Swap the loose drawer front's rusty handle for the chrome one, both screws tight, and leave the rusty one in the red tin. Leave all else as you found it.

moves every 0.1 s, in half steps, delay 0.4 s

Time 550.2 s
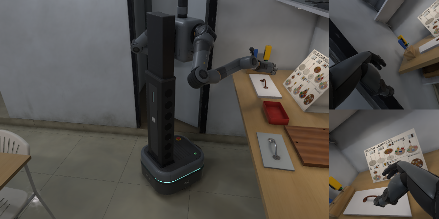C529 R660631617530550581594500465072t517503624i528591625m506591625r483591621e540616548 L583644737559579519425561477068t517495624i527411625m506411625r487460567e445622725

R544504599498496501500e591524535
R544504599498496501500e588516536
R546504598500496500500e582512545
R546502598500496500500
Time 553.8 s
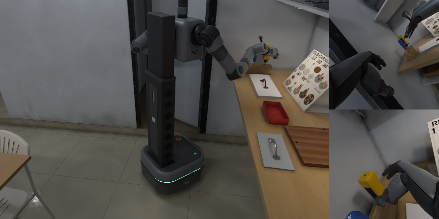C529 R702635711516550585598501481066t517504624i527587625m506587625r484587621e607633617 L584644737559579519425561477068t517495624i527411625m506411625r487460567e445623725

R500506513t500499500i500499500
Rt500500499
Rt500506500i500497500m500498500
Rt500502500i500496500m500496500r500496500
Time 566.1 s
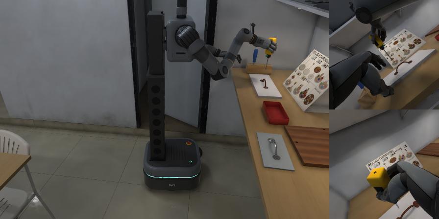C529 R681608660571550550557501418036t517519624i526571625m506572624r485572621e582630598 L633646684558578478427562528068t517495624i527411625m506411625r487460567e515625754

R506546547t504530492i499483495r500496499e515482501 L602512516497518499500
R503556539e503496509 L600514517500518500500
R501556527e495506508 L595514515500516500500
R500548511 L579520512499514498500
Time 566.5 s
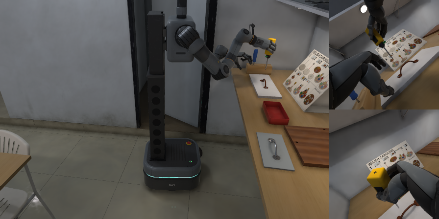C529 R681611663571550550557500418036t517519624i526571625m506572624r485572621e585627596 L658649688555577469433563538068t517495624i527411625m506411625r487460567e543622759

R498532501 L558526507499510498500
R497514499 L529538502
L508544499500502500500
L498538501
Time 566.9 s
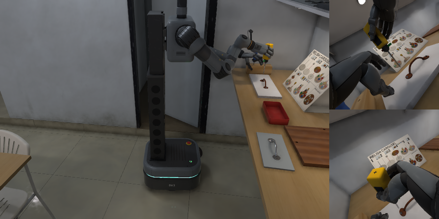C529 R683623671570550550558500419036t517518624i526571625m506572624r485572621e585627598 L679652691551577462438564545068t517495624i527411625m506411625r487460567e563618755

L498524501
L498518501
L499514498
R499498498 L499514498
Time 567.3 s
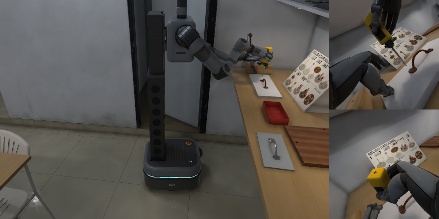C529 R683627671570550550558500419036t517519624i526571625m506572624r485572621e584628598 L685660692550577460440564548068t517495624i527411625m506411625r487460567e567621751

Lt500503500
Lt500505499
hold
Lt499506499
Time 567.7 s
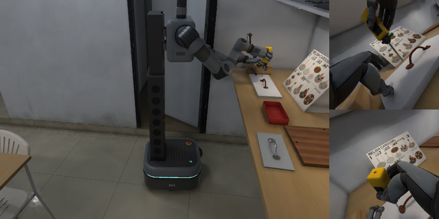C529 R682626671570550550558500419036t517519624i526571625m506572624r485572621e584628598 L685663692550576460440564548065t517493624i527411625m506411625r487460567e567623749

Lt499507500
R503498497
L501512497t499508500
hold
L500512500t500508500
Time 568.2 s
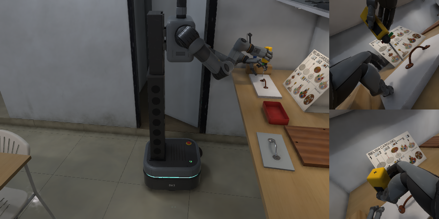C529 R682626671570550550558500419036t517519624i526571625m506572624r485572621e584628598 L685663692550577460440564548065t517493623i527411625m506411625r487460567e567622750

Rt505530491r500496499 Lt500509500
hold
R501504502
R503514501 Lt500510499
R504522501
